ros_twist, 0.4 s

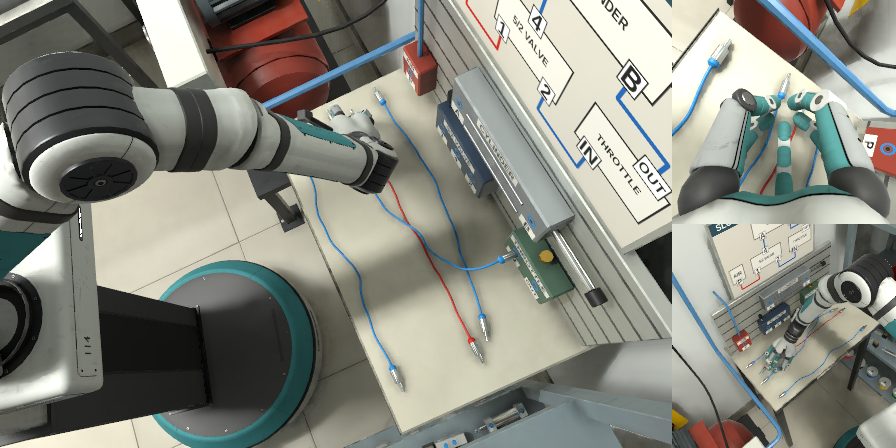R 577 287 54, -12 68 -72, 97 -6 -22, 24, tips 0 -20 146, 20 -6 146, 12 16 146, -12 17 146, -19 -6 146. Camera 594 -171 884, -8 31 -95, 96 -23 -16

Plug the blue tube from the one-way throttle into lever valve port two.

twist: {linear: {x: -0.010, y: 0.068, z: -0.056}, angular: {x: 0.00, y: 0.00, z: 0.00}}
gripper: {position: 0.025}
thumb: {thumb_x: 0.000, thumb_y: 0.000, thumb_z: 0.000}
index: {index_x: 0.000, index_y: 0.000, index_z: 0.000}
middle: {middle_x: 0.000, middle_y: 0.000, middle_z: 0.000}
ring: {ring_x: 0.000, ring_y: 0.000, ring_z: 0.000}
little: {little_x: 0.000, little_y: 0.000, little_z: 0.000}
